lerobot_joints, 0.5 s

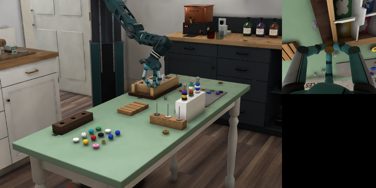R joints -28 45 44 -36 -104 -69, 549 193 81, 0 0 -100, -4 100 -1, 25, tips 0 -21 151, 19 11 152, -17 10 151. Torso joints 762. Base. Camera 2440 -278 644, -93 20 -30, 21 98 -2
{"j1.pos": -27.8, "j2.pos": 44.5, "j3.pos": 43.9, "j4.pos": -36.3, "j5.pos": -104.2, "j6.pos": -68.6, "grip.pos": 17, "thumb_x.pos": 0.0, "thumb_y.pos": -20.7, "thumb_z.pos": 151.3, "index_x.pos": 19.2, "index_y.pos": 11.1, "index_z.pos": 152.1, "middle_x.pos": -16.8, "middle_y.pos": 9.7, "middle_z.pos": 151.5, "t1.pos": 761.5, "forward.pos": 0.0, "left.pos": 0.0, "turn_left.pos": 0.0}

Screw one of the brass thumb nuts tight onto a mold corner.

{"j1.pos": -28.4, "j2.pos": 38.9, "j3.pos": 54.8, "j4.pos": -38.9, "j5.pos": -98.4, "j6.pos": -84.9, "grip.pos": 16, "thumb_x.pos": 0.0, "thumb_y.pos": -20.4, "thumb_z.pos": 151.1, "index_x.pos": 18.4, "index_y.pos": 10.0, "index_z.pos": 151.5, "middle_x.pos": -15.8, "middle_y.pos": 9.3, "middle_z.pos": 151.5, "t1.pos": 761.5, "forward.pos": 0.0, "left.pos": 0.0, "turn_left.pos": 0.0}
